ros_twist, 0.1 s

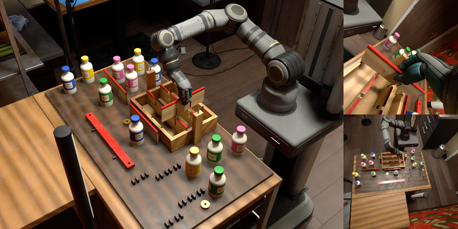R 403 -135 155, -1 1 -100, 3 100 1, 2, tips 12 31 104, 20 46 106, 5 47 105. Base. Camera 996 613 977, -43 -59 -68, -81 58 0

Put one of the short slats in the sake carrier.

twist: {linear: {x: 0.007, y: 0.005, z: -0.013}, angular: {x: 0.04, y: -0.01, z: -0.06}}
gripper: {position: 0.000}
thumb: {thumb_x: 0.000, thumb_y: 0.000, thumb_z: 0.000}
index: {index_x: 0.000, index_y: 0.000, index_z: 0.000}
middle: {middle_x: 0.000, middle_y: 0.000, middle_z: 0.000}
cmd_vel: {linear: {x: 0.000, y: 0.000}, angular: {z: 0.00}}
